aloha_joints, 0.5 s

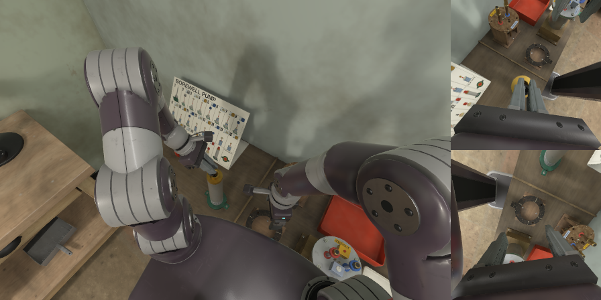R joints -42 -3 41 120 0 21 110, 248 -23 293, 0 0 -100, 92 38 0, 78. L joints 34 3 46 113 47 46 25, 304 213 307, 9 -58 -81, -98 -17 1, 11. Torso joints 832. Base. Head 24 56. Camera 6 30 936, 51 23 -83, 41 -91 0
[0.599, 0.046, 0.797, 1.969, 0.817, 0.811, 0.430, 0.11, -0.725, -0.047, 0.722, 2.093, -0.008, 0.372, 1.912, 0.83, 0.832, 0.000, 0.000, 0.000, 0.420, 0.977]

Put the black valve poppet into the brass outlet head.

[0.571, 0.079, 0.844, 1.940, 0.882, 0.773, 0.381, 0.08, -0.724, -0.047, 0.722, 2.093, -0.006, 0.371, 1.910, 0.83, 0.832, 0.000, 0.000, 0.000, 0.419, 0.977]
